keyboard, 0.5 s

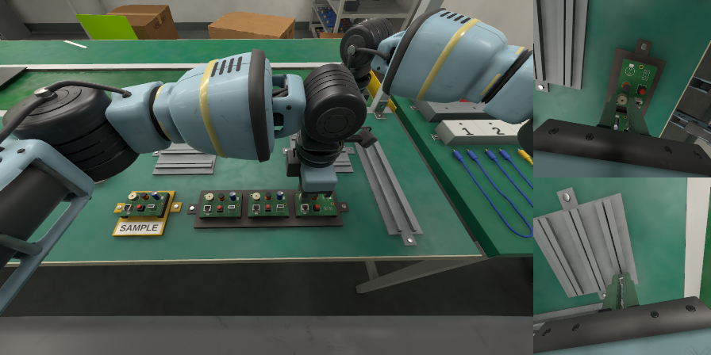R 186 363 421, 0 100 0, -1 0 100, 6. L 79 353 216, 0 100 1, 2 1 -100, 19. Base. Head 0 54. Camera 397, 0 81 58, 100 0 0

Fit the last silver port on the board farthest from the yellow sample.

R> a14 r37 s60 x1 L> a53 r17 w34 z3
